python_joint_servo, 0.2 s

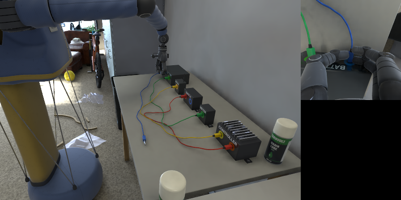R joints 96 -8 -113 71 -70 14 67, 774 250 37, -3 0 -100, -23 97 0, 5, tips 0 -16 158, 15 11 159, -15 14 159. Torso joints 732. Base. Camera 583 -1172 571, 7 88 -47, 100 -7 1
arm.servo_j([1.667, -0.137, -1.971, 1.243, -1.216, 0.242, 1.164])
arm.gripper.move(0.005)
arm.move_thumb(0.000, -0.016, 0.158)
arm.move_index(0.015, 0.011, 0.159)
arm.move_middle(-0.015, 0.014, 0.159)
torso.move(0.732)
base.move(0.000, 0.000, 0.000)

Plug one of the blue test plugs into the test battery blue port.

arm.servo_j([1.668, -0.146, -1.981, 1.218, -1.206, 0.245, 1.125])
arm.gripper.move(0.000)
arm.move_thumb(0.000, 0.001, 0.147)
arm.move_index(0.015, -0.002, 0.152)
arm.move_middle(-0.015, -0.001, 0.152)
